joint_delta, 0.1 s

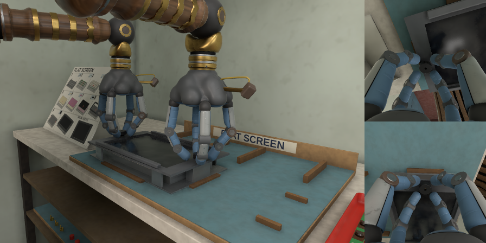R joints -4 2 -11 89 1 -91 -127, 540 -120 856, 0 1 -100, -78 62 0, 37, tips 0 -28 179, 29 0 179, 0 28 179, -28 0 179. L joints -7 -2 0 94 0 -92 133, 515 182 856, -1 0 -100, 58 -82 0, 38, tips 0 28 179, 28 0 179, 0 -29 179, -28 0 178. Torso joints 638. Camera 145 -500 1026, 66 73 -18, 75 -67 2

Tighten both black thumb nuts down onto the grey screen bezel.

R505498495502497502273501t500500500i499500500m500500500r500500500 L505499493501497502732501t500499500i500500500m500500500r500500500
